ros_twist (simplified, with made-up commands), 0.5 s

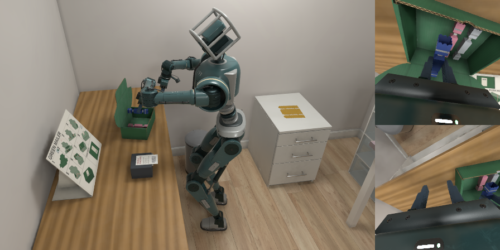R 393 -198 149, 24 2 -97, -5 100 1, 47. L 513 -25 121, 40 1 -92, -3 100 0, 23. Base. Camera 14 1567 1119, 10 -82 -56, -99 -11 -1

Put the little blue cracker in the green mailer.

right_twist: {linear: {x: 0.000, y: 0.000, z: 0.000}, angular: {x: 0.00, y: 0.00, z: 0.00}}
right_gripper: {position: 0.047}
left_twist: {linear: {x: 0.003, y: -0.011, z: -0.170}, angular: {x: 0.01, y: 0.00, z: -0.04}}
left_gripper: {position: 0.038}
cmd_vel: {linear: {x: 0.000, y: 0.000}, angular: {z: 0.000}}
